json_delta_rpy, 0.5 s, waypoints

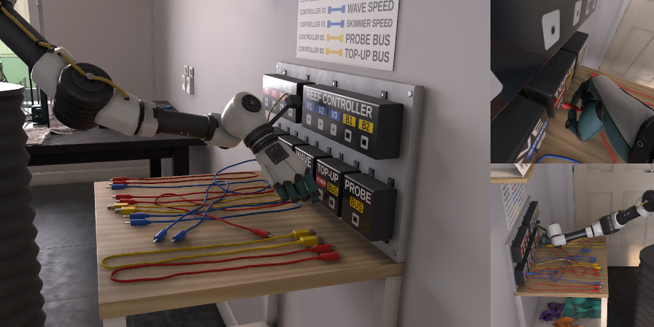R 358 -765 45, 40 -26 -88, -55 -84 0, 1, tips 16 35 106, 19 57 108, 6 45 63, -10 43 56, -22 42 51. Base. Camera -468 -1225 373, 77 58 -26, 61 -80 1

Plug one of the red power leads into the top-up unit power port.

{"arm": {"position": {"x": 12.6, "y": -5.5, "z": 6.4}, "rotation": {"roll": -0.2, "pitch": -0.2, "yaw": 0.2}, "grip": 0.00, "thumb": {"thumb_x": 5.6, "thumb_y": 24.5, "thumb_z": -16.0}, "index": {"index_x": 5.5, "index_y": -23.5, "index_z": -19.0}, "middle": {"middle_x": 0.0, "middle_y": 0.0, "middle_z": 0.1}, "ring": {"ring_x": -0.3, "ring_y": -0.6, "ring_z": 0.3}, "little": {"little_x": 0.5, "little_y": -0.4, "little_z": 0.0}}}
